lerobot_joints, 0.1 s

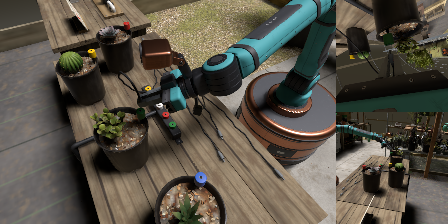R joints -12 21 80 -65 39 78, 1032 80 259, 81 -41 -41, 45 89 0, 12. Camera 1134 459 685, -27 -57 -78, -90 44 -1
{"j1.pos": -12.2, "j2.pos": 21.2, "j3.pos": 79.9, "j4.pos": -65.2, "j5.pos": 39.1, "j6.pos": 77.5, "grip.pos": 11}

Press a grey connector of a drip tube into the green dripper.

{"j1.pos": -12.2, "j2.pos": 21.5, "j3.pos": 80.1, "j4.pos": -65.8, "j5.pos": 38.9, "j6.pos": 78.3, "grip.pos": 0}
